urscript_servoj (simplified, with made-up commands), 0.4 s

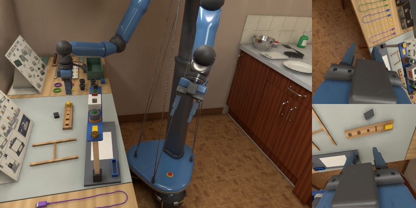R joints 1 29 74 1 -102 31, 603 -219 191, 0 1 -100, -52 -85 -1, 52. L joints 33 18 116 11 -100 4, 540 465 363, 56 14 -81, 47 -87 18, 51. Torso joints 820. Base. Camera 1109 850 813, -64 -57 -52, -70 71 8
right: servoj([0.0108, 0.4977, 1.2875, 0.0090, -1.7867, 0.5398])
right: rq_move(114)
left: servoj([0.5802, 0.3122, 2.0302, 0.1999, -1.7477, 0.0631])
left: rq_move(115)
set_torso([0.820])
set_base([0.000, 0.000, 0.0000])

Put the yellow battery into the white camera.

right: servoj([0.1513, 0.4435, 1.1895, 0.0035, -1.6358, 0.3851])
left: servoj([0.5810, 0.3117, 2.0309, 0.2003, -1.7478, 0.0627])
set_base([0.000, 0.000, -0.0005])
